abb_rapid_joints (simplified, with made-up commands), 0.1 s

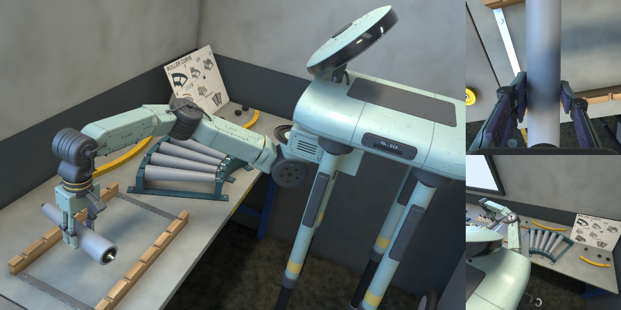R joints -23 111 -93 62 -70 97 -83, 585 517 935, 1 1 -100, -20 -98 -1, 43. Torso joints 578. Base. Camera 33 1082 1668, 28 -80 -53, -90 -41 14
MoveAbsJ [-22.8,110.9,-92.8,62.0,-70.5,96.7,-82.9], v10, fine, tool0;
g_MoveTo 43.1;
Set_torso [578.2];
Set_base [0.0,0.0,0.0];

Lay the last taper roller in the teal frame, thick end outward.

MoveAbsJ [-9.6,113.5,-89.6,78.0,-66.7,94.9,-63.0], v800, fine, tool0;
g_MoveTo 31.6;
